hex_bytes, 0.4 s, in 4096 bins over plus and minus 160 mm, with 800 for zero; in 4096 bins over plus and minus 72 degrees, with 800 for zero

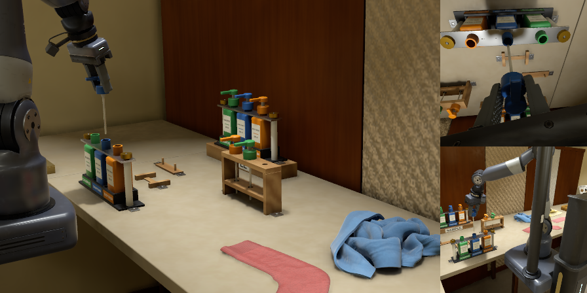R -302 267 1738, 23 95 23, -71 0 70, 31. Base. Camera 549, -1 24 97, 100 3 0

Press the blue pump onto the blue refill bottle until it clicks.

8AC7FC9CA800800800FFF800800800
